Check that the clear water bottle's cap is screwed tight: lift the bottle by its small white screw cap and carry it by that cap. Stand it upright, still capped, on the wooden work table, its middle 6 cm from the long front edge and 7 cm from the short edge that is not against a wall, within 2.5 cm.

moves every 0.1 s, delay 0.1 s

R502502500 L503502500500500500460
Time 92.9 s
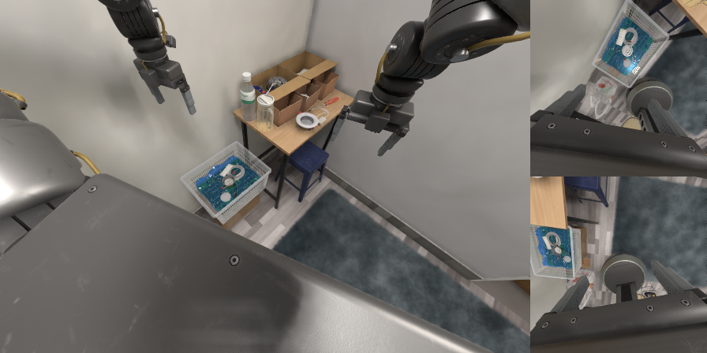C558 R563588327501600500591499458110e590485276 L436591368501600499590498457110e405497326

L505500508502500499460
L511500516504502498460
L521500528508504496469
R502502502 L530500539512505493500
L535500546514507491500
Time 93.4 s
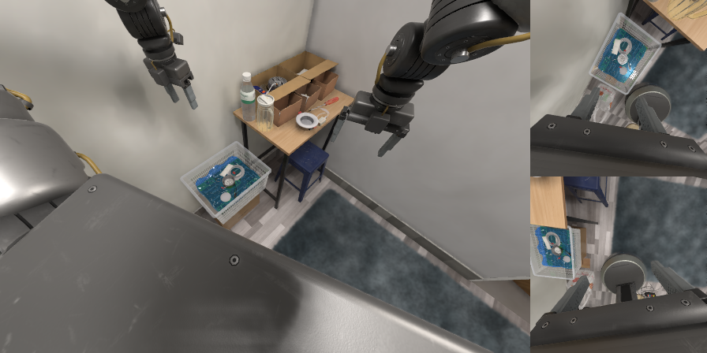C558 R563588327501600500591499458110e590485276 L442591375506600507589497454062e406498328

L535499549515508490500
L535498548516507489500
L535498547517507489500
L534498547516507490500
L534498547516508490500
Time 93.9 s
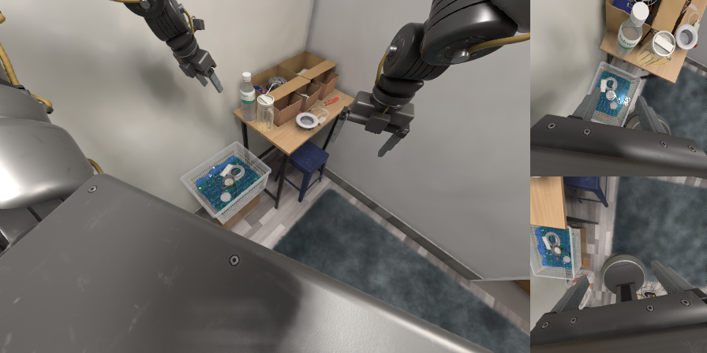C558 R563588327501600500591499458110e590485276 L462591401529590532580496440062e411505337

L536498547516508490500
L535499546516507490500
R501501501 L530500540513505491500
L522502531510504493500
L515503520507503496500
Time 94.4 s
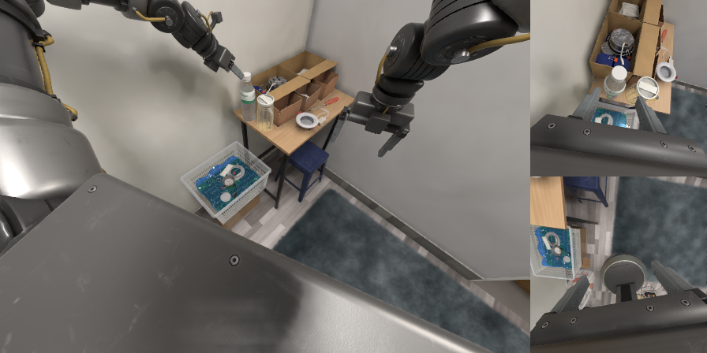C558 R563588327501600500591499458110e589485275 L478590421547575547572499430062e416515344

L508503511504502498500
L503502505
hold
hold
hold
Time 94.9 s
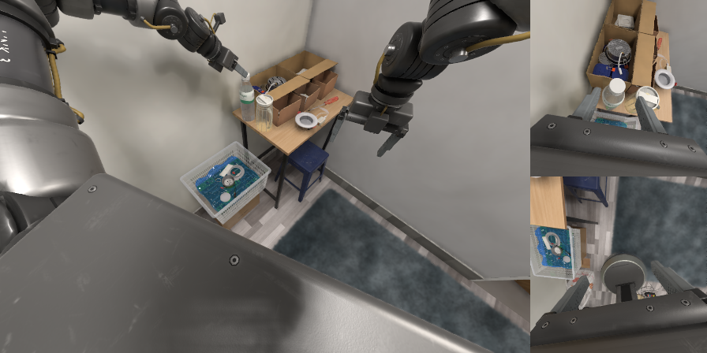C558 R561588327501600500591499458110e587485275 L479591424549572549570500429062e414517345

hold
hold
L500502502
L500503502
hold
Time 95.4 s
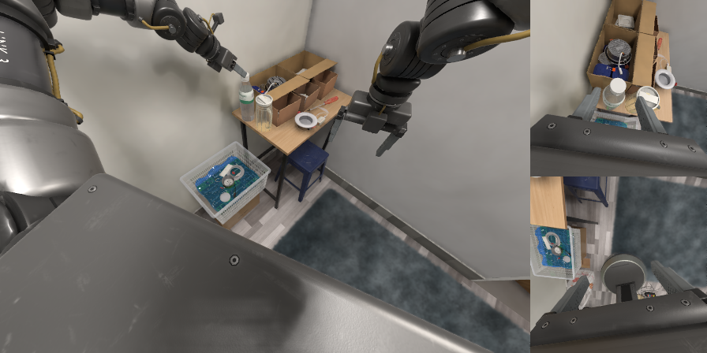C558 R560588327501600500591499458110e586485275 L478591424549572549570500429062e413517345

hold
hold
L506507507
L510514513
L513519516501499500500
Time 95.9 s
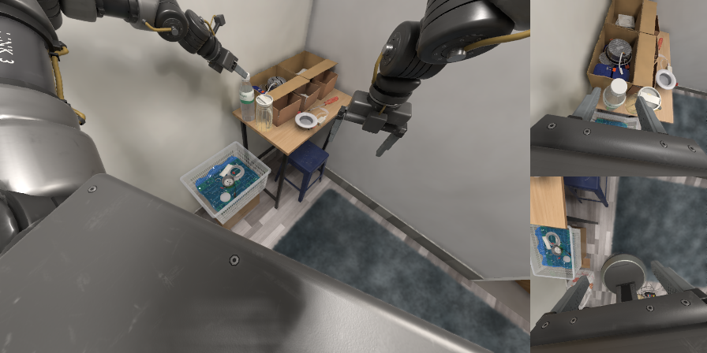C558 R561588327501600500591499458110e587485275 L480594426549572549570500429062e417519347

L514519516
L512514511
L508508506
L504504503
hold
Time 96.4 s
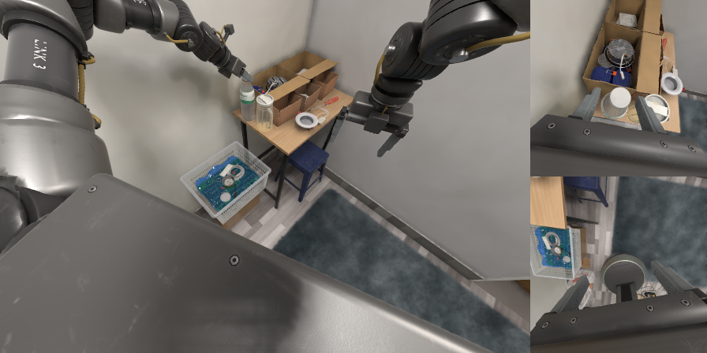C558 R562588327501600500591499458110e588485275 L485600430549572550571500430062e423523351

hold
hold
L498501501
hold
hold
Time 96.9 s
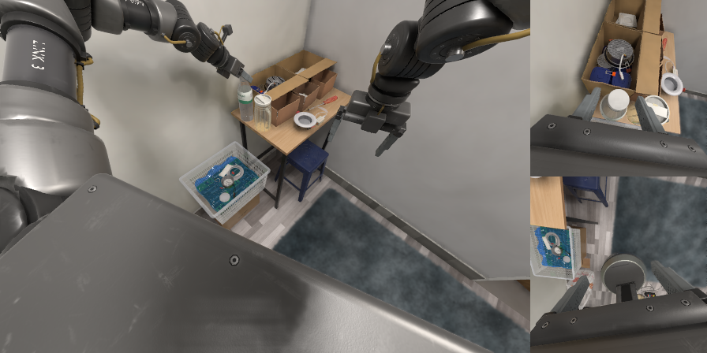C558 R559588327500600500591500458110e583485275 L482600430549572550571500430062e418524350

L496500500
L496500500
hold
hold
L499501501
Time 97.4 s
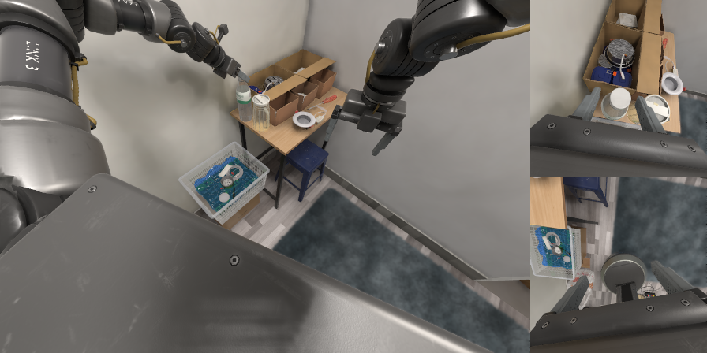C558 R556588326501600500591499458110e579484274 L479599430549572550571500430062e413524349

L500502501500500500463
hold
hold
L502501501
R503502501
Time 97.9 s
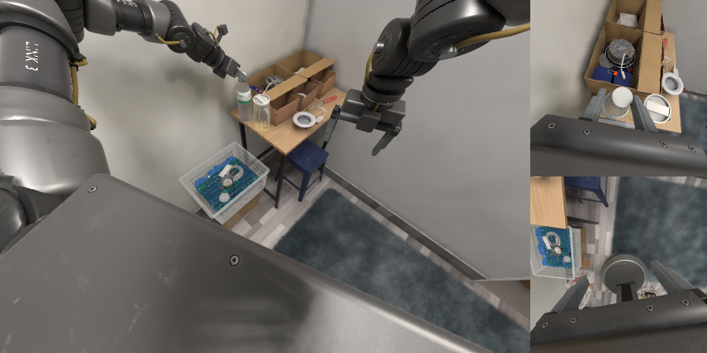C558 R556588326501600500591499458110e580484274 L479599430549571550571500430034e414524349

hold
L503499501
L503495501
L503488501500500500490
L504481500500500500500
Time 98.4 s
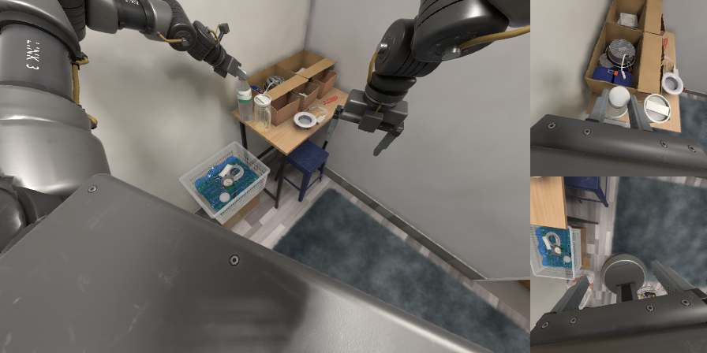C558 R558588327501600500591499458110e582484274 L480598430549572549571500430033e416523349

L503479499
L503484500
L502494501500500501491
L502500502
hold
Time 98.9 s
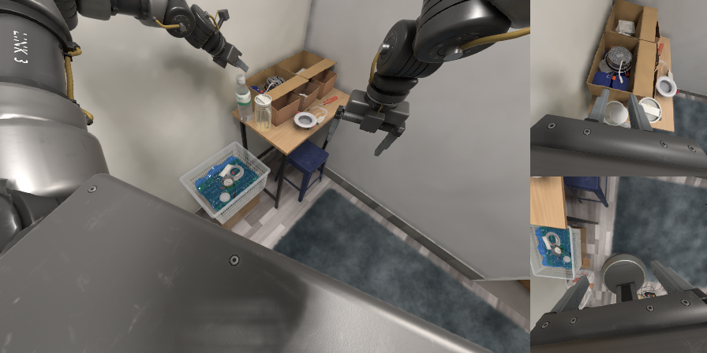C558 R559588327501600500591499458110e583484275 L482590430549572550571500430034e418519348

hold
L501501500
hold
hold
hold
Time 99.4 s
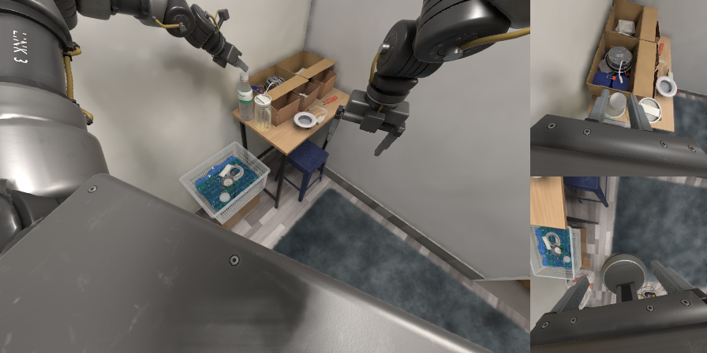C558 R559588327501600500591499458110e583484275 L481590430549572550571500430026e417519348

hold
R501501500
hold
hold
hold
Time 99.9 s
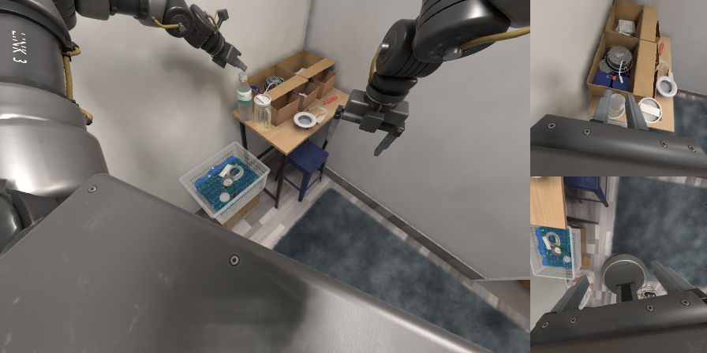C558 R558588327501600500591499458110e582484275 L481590430549572550571500430025e416519348

hold
L502501500500500500537
hold
L501501501
hold
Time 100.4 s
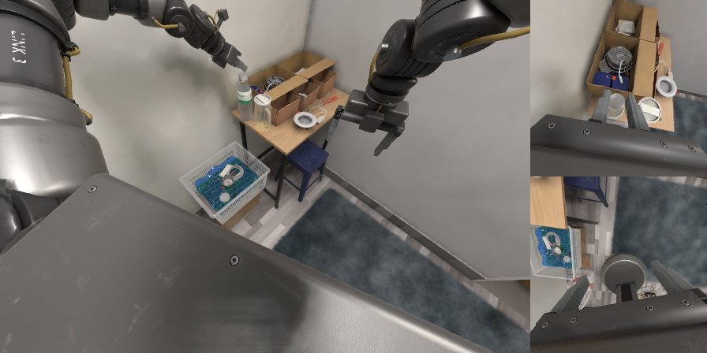C558 R558588327501600500591499458110e582484275 L481590430549572550571500430042e416519347

hold
L502502501
L502506501
L503513501
L503519502
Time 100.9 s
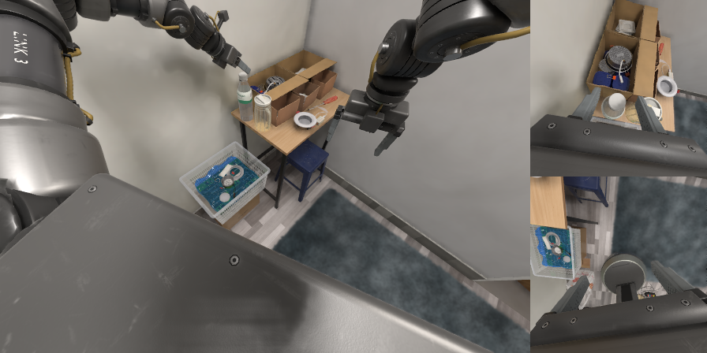C558 R558588327501600500591499458110e583484275 L481592430549572550571500430062e417519348

L503521503
L503519503
L503512502
L502506501
hold
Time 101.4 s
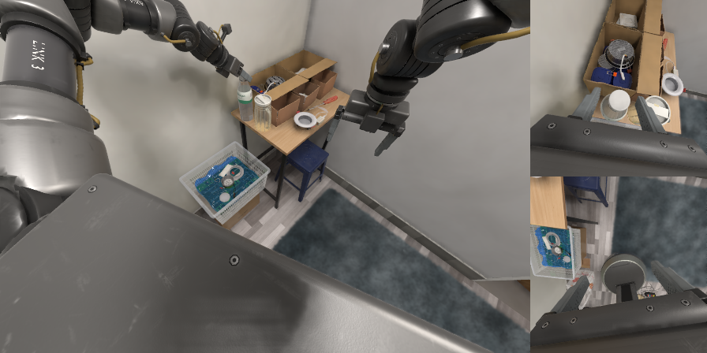C558 R559588327501600500591499458110e583484275 L482600431549572550571500430062e418524350

hold
hold
hold
hold
L501501500
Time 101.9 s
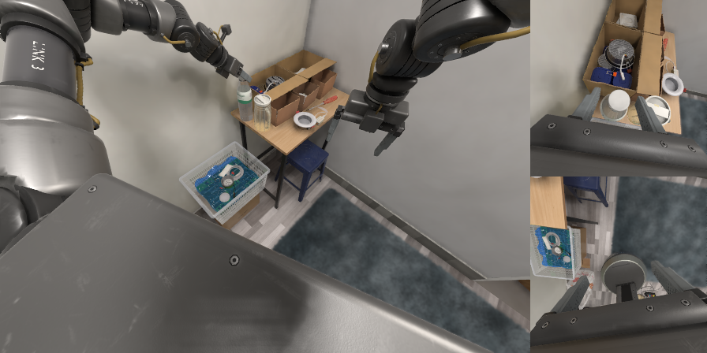C558 R558588327501600500591499458110e582484275 L481600431549572550571500430062e417524350

L503502501
L503502501
hold
hold
L501501500499500500463
hold
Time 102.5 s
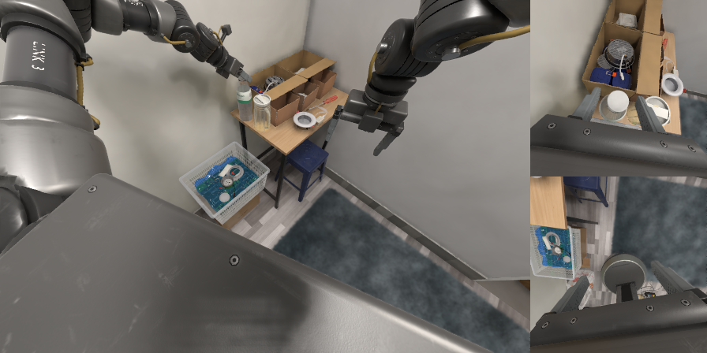C558 R557588327501600500591499458110e581484275 L482600431549572550571500430062e417524350

hold
hold
hold
hold
L501501501
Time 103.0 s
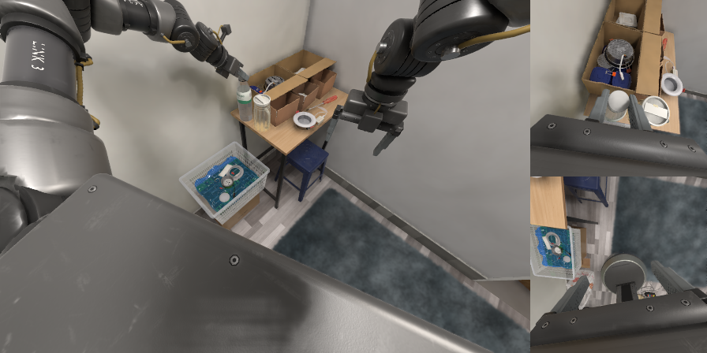C558 R557588327501600500591499458110e581484274 L481600431549572549571500430033e417524350

L501497501
L502491501500500500490
L502483501
L502479500
L501481500
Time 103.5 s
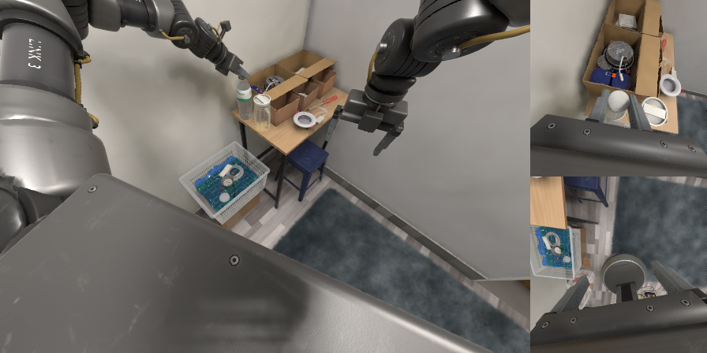C558 R557588326501600500591499458110e581484274 L482595431549572549571499430033e417521348

L502488500
L501495500
hold
L501499501
hold
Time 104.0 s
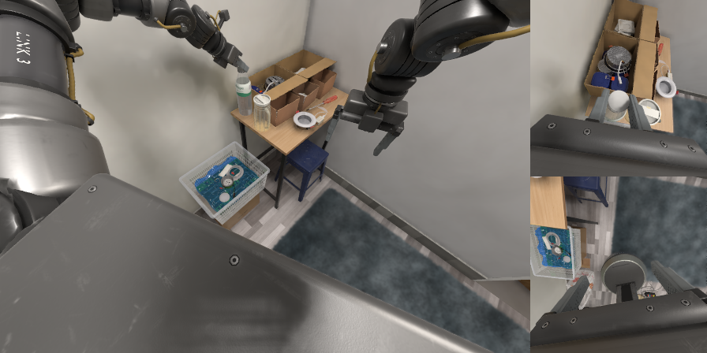C558 R557588326501600500591499458110e581484274 L482591431549572549571499430033e416519348

hold
hold
L496499495501501500500
L491498488501502500500
L486495477500503500500
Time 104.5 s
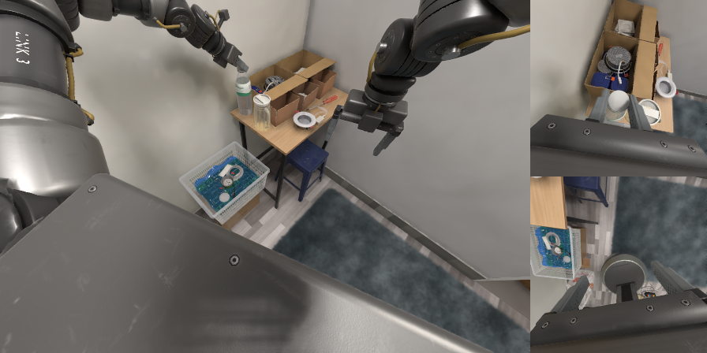C558 R557588326501600500591499458110e580484274 L481591430549572549571500429033e415519347

R500501499 L483493467500503500500
L485492458500504500500
L490493452499505500500
L501493450499506500500
L512495451500506500500
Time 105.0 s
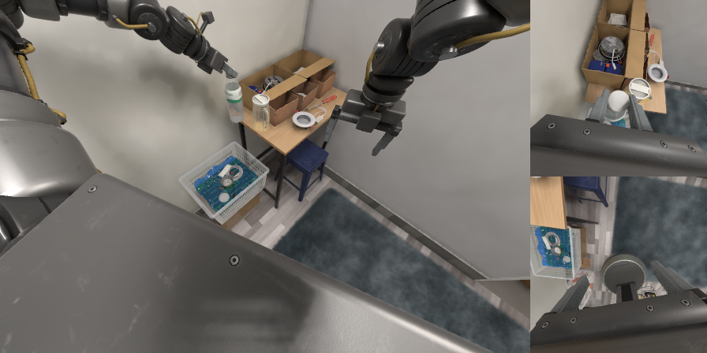C558 R556588326501600500591499458110e578484274 L472587409553572546565500424033e394515335

L525496455500506500500
L536498459499506501500
L546500468499506501500
L555502476500506501500
L562503487500506501500
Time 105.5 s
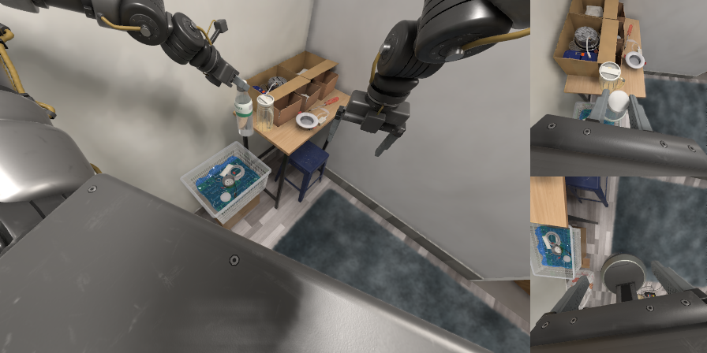C558 R562587327502600500591498458110e591485276 L493586389558571539557499418033e413509339

L560504497500505501500
R504502502 L553505505500504501500
L546505511501503500500
L539506515
R491498499 L530509517
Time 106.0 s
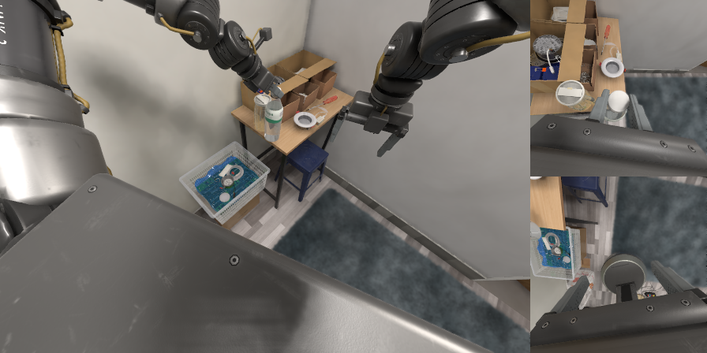C558 R559589327500600500591500458110e580484274 L516589387559573535550500413033e427508346

L520512516e514518512
L512515514e508528514
L508518510500500499500e504527512
L509519506e504520508
L509515502e502513505
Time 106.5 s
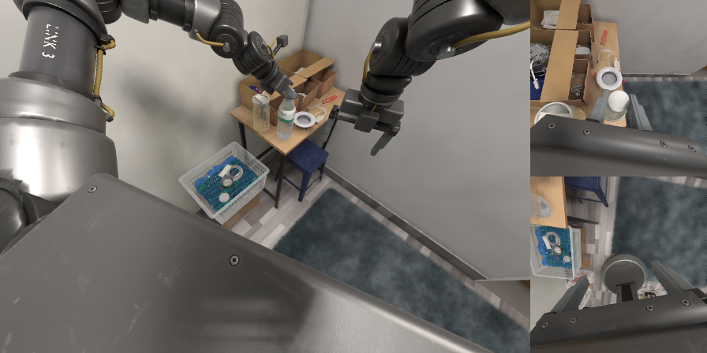C558 R555587326501600500591499458110e579484274 L526597394560572535550500414033e434521352

R507503501 L508511500
L506506501
hold
R502502501
hold
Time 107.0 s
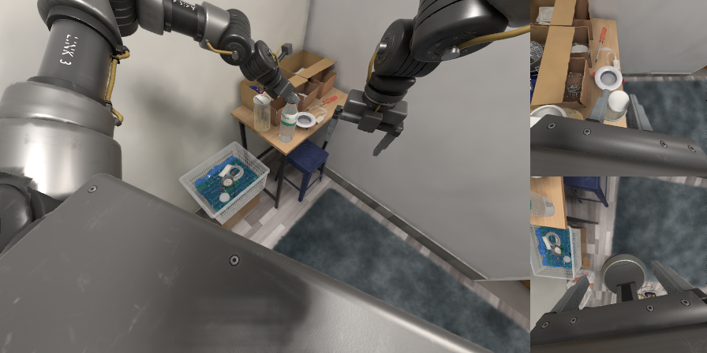C558 R557588327501600500591499458110e580484275 L529600395560572535550500413033e436523354

L497504500
hold
L497505500500500499529
R500501500
hold
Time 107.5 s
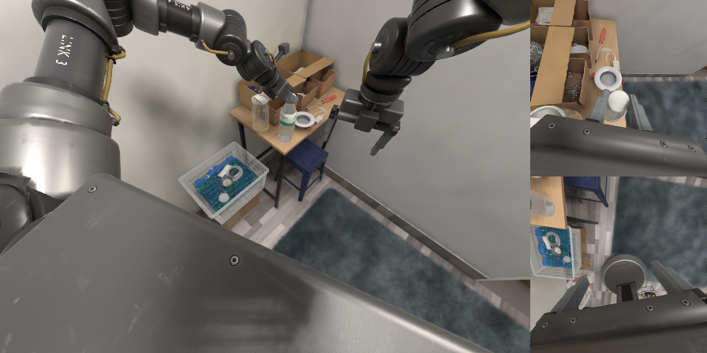C558 R555588326501600500591499458110e577484274 L527600395561572535550500413037e432523353

hold
hold
R502502501 L501502501
L497499499500500500510
R499501500 L491493496
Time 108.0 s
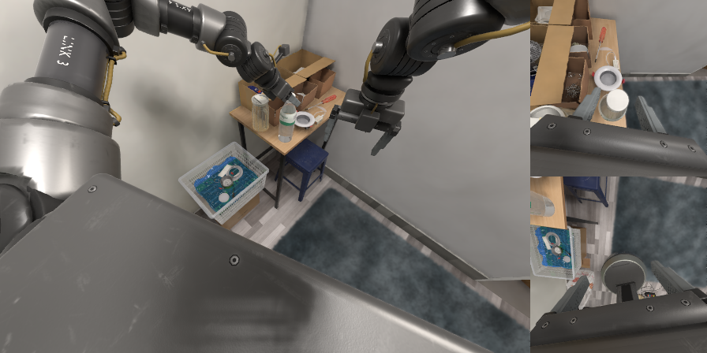C558 R555588326501600500591499458110e576484274 L526601395560572535550500413062e431523353

L485483491
L479473487
L477470485
L478474486
L484482490
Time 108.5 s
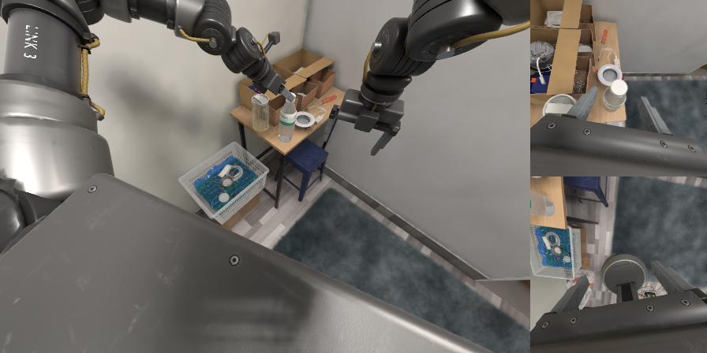C558 R555588326501600500591499458110e576484274 L516589389560572535550500413072e418515347

L491490494
L497495498
hold
hold
hold
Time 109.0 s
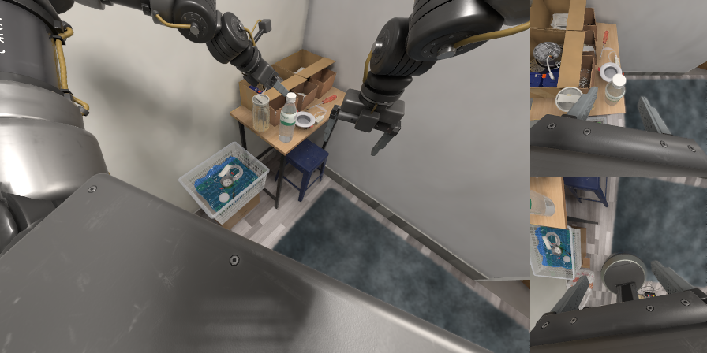C558 R555588326501600500591499458110e578484274 L513584387560572535550500413072e417512345

hold
hold
hold
L501502500
hold
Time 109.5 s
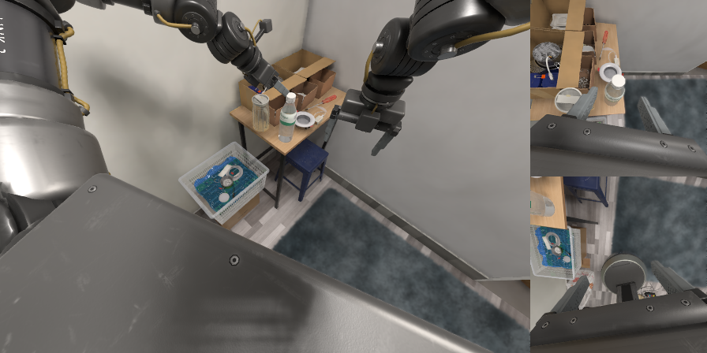C558 R555588326501600500591499458110e577484274 L513585387560572535550500413072e416513345

hold
L501501500
hold
hold
hold
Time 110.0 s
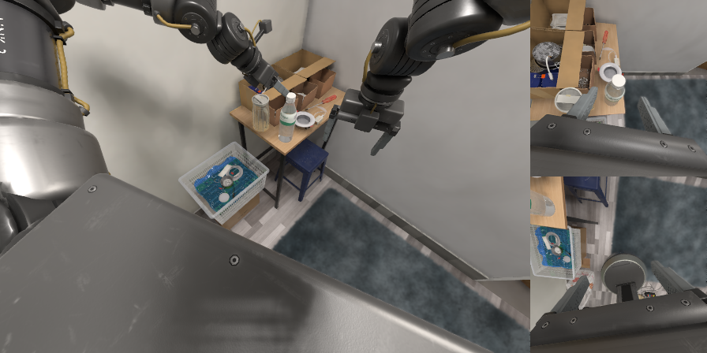C558 R555588326501600500591499458110e577484274 L513585387560572535550500413072e416513346

hold
L501501500
hold
hold
hold
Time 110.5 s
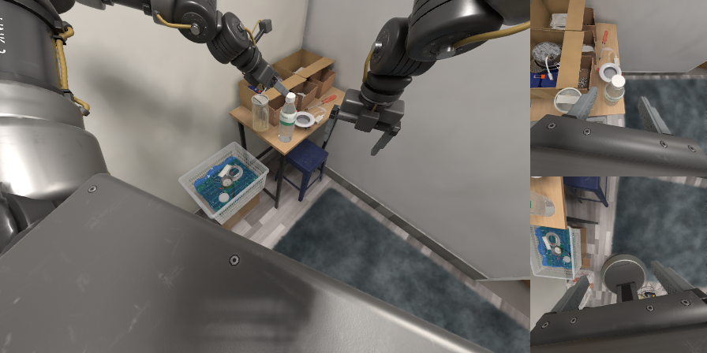C558 R555588326501600500591499458110e576484274 L513585387560572535550500413072e416513345

hold
hold
hold
hold
hold
